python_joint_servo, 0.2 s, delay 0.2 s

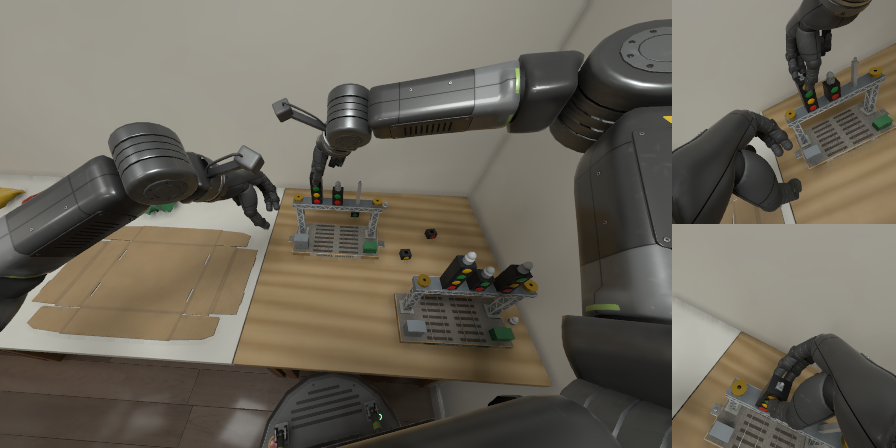R joints 119 29 -114 102 71 -60 100, 553 -61 239, 4 27 -96, 97 -23 -2, 25, tips 15 26 125, 24 66 126, 6 65 126, -10 43 56, -22 42 51. L joints 78 39 -61 121 62 -84 65, 445 55 238, -8 -25 -97, -97 26 2, 36, tips 15 -21 124, 24 -72 126, 7 -72 125, -10 -40 66, -21 -39 60. Torso joints 259. Base. Head -11 46. Camera 106 -15 584, 63 -13 -76, -19 -98 1
right.servo_j([2.076, 0.503, -1.981, 1.778, 1.246, -1.041, 1.742])
right.gripper.move(0.025)
right.move_thumb(0.015, 0.026, 0.125)
right.move_index(0.024, 0.066, 0.126)
right.move_middle(0.006, 0.065, 0.126)
right.move_ring(-0.010, 0.043, 0.056)
right.move_little(-0.022, 0.042, 0.051)
left.servo_j([1.354, 0.675, -1.064, 2.117, 1.080, -1.458, 1.143])
left.gripper.move(0.036)
left.move_thumb(0.015, -0.021, 0.124)
left.move_index(0.024, -0.072, 0.126)
left.move_middle(0.007, -0.072, 0.125)
left.move_ring(-0.010, -0.040, 0.066)
left.move_little(-0.021, -0.039, 0.060)
torso.move(0.259)
base.move(0.000, 0.000, 0.000)
head.move(-0.193, 0.796)

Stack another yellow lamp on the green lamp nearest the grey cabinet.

right.servo_j([2.107, 0.508, -1.952, 1.763, 1.300, -1.068, 1.696])
right.gripper.move(0.038)
right.move_thumb(0.015, 0.020, 0.124)
right.move_index(0.024, 0.073, 0.126)
right.move_middle(0.006, 0.073, 0.125)
right.move_ring(-0.010, 0.042, 0.060)
right.move_little(-0.022, 0.041, 0.054)
left.servo_j([1.354, 0.675, -1.064, 2.118, 1.080, -1.458, 1.143])
left.move_index(0.024, -0.073, 0.126)
left.move_middle(0.006, -0.073, 0.125)
left.move_little(-0.022, -0.039, 0.060)
